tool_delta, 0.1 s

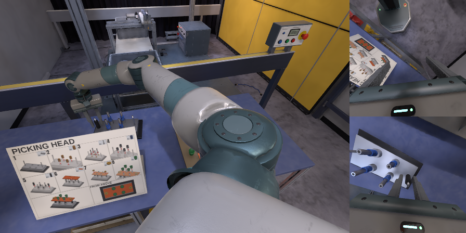R -416 642 594, 0 100 0, -91 0 -42, 34. L -463 352 -15, 0 100 0, -46 0 -89, 128. Base. Head -62 45. Camera 719, 0 70 71, 100 0 0

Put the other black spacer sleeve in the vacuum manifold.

R500500468 L500500500500500500500 B500500500
